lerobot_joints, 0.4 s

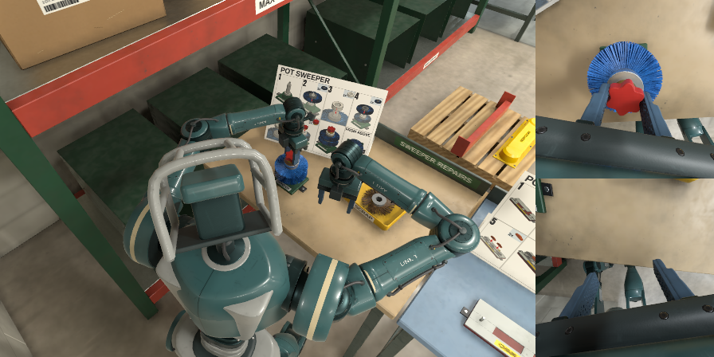R joints 104 46 -87 119 -74 97 -106, 371 -158 190, -1 1 -100, 0 -100 -1, 76. L joints 93 13 -86 67 -89 95 -163, 544 45 137, 0 0 -100, -61 -79 0, 42. Torso joints 402. Base. Camera -258 -232 1064, 57 26 -78, 40 -92 -2
{"right_j1.pos": 104.3, "right_j2.pos": 46.2, "right_j3.pos": -86.6, "right_j4.pos": 118.7, "right_j5.pos": -74.1, "right_j6.pos": 97.0, "right_j7.pos": -106.0, "right_grip.pos": 69, "left_j1.pos": 93.3, "left_j2.pos": 12.7, "left_j3.pos": -86.3, "left_j4.pos": 67.3, "left_j5.pos": -88.7, "left_j6.pos": 95.4, "left_j7.pos": -162.6, "left_grip.pos": 38, "t1.pos": 402.4, "forward.pos": 0.0, "left.pos": 0.0, "turn_left.pos": 0.0}

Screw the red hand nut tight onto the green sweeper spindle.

{"right_j1.pos": 104.3, "right_j2.pos": 46.2, "right_j3.pos": -86.6, "right_j4.pos": 118.7, "right_j5.pos": -74.1, "right_j6.pos": 97.0, "right_j7.pos": -106.0, "right_grip.pos": 69, "left_j1.pos": 93.4, "left_j2.pos": 12.3, "left_j3.pos": -86.4, "left_j4.pos": 66.7, "left_j5.pos": -88.5, "left_j6.pos": 95.8, "left_j7.pos": -155.7, "left_grip.pos": 50, "t1.pos": 402.4, "forward.pos": 0.0, "left.pos": 0.0, "turn_left.pos": 0.0}
